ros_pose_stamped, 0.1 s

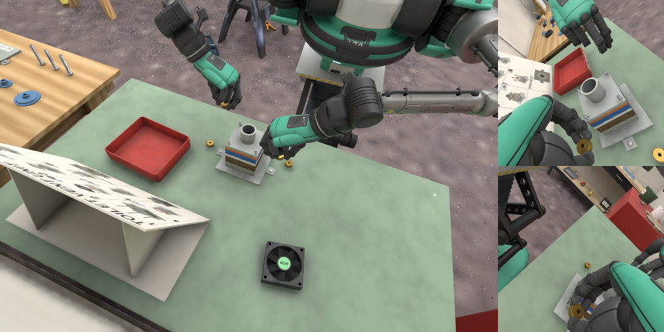R 355 -285 950, 3 1 -100, -1 100 1, 13, tips 15 32 124, 24 61 125, 6 60 126, -10 43 56, -22 42 51. L 473 -104 951, -1 -3 -100, -2 100 -3, 14, tips 15 -32 124, 23 -59 126, 6 -62 126, -10 -43 55, -22 -42 51. Camera 878 -85 1421, -59 -13 -80, -30 95 7
right_pose: {position: {x: 0.3554, y: -0.2848, z: 0.9502}, orientation: {x: -0.004, y: 1.000, z: 0.005, w: 0.016}}
right_gripper: {position: 0.0134}
right_thumb: {thumb_x: 0.0145, thumb_y: 0.0321, thumb_z: 0.1244}
right_index: {index_x: 0.0237, index_y: 0.0606, index_z: 0.1254}
right_middle: {middle_x: 0.0057, middle_y: 0.0603, middle_z: 0.1260}
right_ring: {ring_x: -0.0104, ring_y: 0.0428, ring_z: 0.0557}
right_little: {little_x: -0.0218, little_y: 0.0416, little_z: 0.0510}
left_pose: {position: {x: 0.4733, y: -0.1040, z: 0.9510}, orientation: {x: 0.008, y: -1.000, z: 0.015, w: 0.003}}
left_gripper: {position: 0.0136}
left_thumb: {thumb_x: 0.0147, thumb_y: -0.0320, thumb_z: 0.1238}
left_index: {index_x: 0.0235, index_y: -0.0592, index_z: 0.1256}
left_middle: {middle_x: 0.0064, middle_y: -0.0618, middle_z: 0.1258}
left_ring: {ring_x: -0.0097, ring_y: -0.0435, ring_z: 0.0555}
left_little: {little_x: -0.0221, little_y: -0.0423, little_z: 0.0506}

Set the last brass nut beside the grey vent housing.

right_pose: {position: {x: 0.3492, y: -0.2979, z: 0.9104}, orientation: {x: 0.046, y: 0.999, z: 0.007, w: 0.016}}
right_gripper: {position: 0.0000}
right_thumb: {thumb_x: 0.0158, thumb_y: 0.0493, thumb_z: 0.1186}
right_index: {index_x: 0.0221, index_y: 0.0519, index_z: 0.1225}
right_middle: {middle_x: 0.0055, middle_y: 0.0504, middle_z: 0.1218}
right_ring: {ring_x: -0.0102, ring_y: 0.0427, ring_z: 0.0557}
right_little: {little_x: -0.0213, little_y: 0.0414, little_z: 0.0514}
left_pose: {position: {x: 0.4764, y: -0.0897, z: 0.9107}, orientation: {x: -0.045, y: -0.999, z: 0.017, w: 0.004}}
left_gripper: {position: 0.0004}
left_thumb: {thumb_x: 0.0162, thumb_y: -0.0474, thumb_z: 0.1189}
left_index: {index_x: 0.0221, index_y: -0.0508, index_z: 0.1224}
left_middle: {middle_x: 0.0059, middle_y: -0.0525, middle_z: 0.1219}
left_ring: {ring_x: -0.0098, ring_y: -0.0437, ring_z: 0.0554}
left_little: {little_x: -0.0218, little_y: -0.0423, little_z: 0.0506}
